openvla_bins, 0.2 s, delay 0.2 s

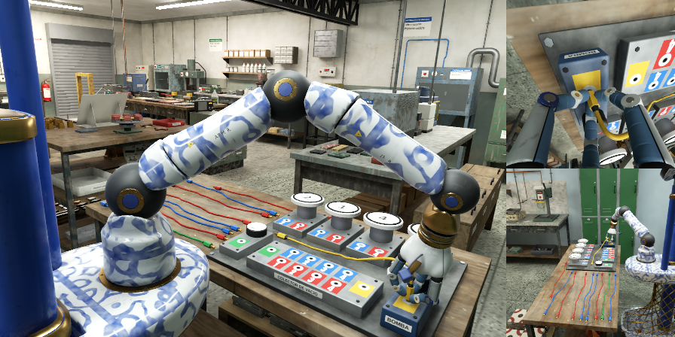R 318 253 732, -6 85 52, -22 -52 83, 7, tips 0 -10 142, 9 9 143, -10 6 144. Base. Camera 1363, 3 -96 -26

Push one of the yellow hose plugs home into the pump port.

128 129 128 128 128 128 58 128 128 128 128 128 128 128 128 128 128 128 128
